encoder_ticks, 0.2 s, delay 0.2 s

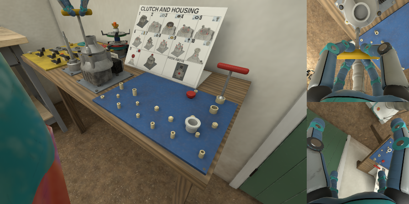R joints 121 70 -77 96 127 -109 -32, 383 -249 1301, 0 0 -100, 0 100 0, 126, tips 0 -73 123, 72 0 123, 0 72 123, -72 0 123. L joints 54 120 -64 111 -69 76 23, 296 565 1060, 0 1 -100, 96 29 0, 18, tips 0 15 122, 16 0 122, 0 -17 122, -16 0 122. Torso joints 482. Base. Head 47 37. Camera 135 64 1088, 54 58 -61, 73 -68 0
3428,2846,1166,3136,3488,805,1680,126,0,-73,123,72,0,123,0,72,123,-72,0,123,2665,3418,1321,3316,1258,2909,2310,18,0,15,122,16,0,122,0,-17,122,-16,0,122,482,0,0,2048,2585,2474

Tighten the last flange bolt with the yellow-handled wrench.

3427,2847,1166,3138,3488,807,1681,126,0,-73,123,72,0,123,0,72,123,-72,0,123,2667,3416,1318,3317,1254,2911,2916,4,-2,-2,112,-2,6,112,-8,3,111,8,5,107,483,0,0,2048,2584,2473
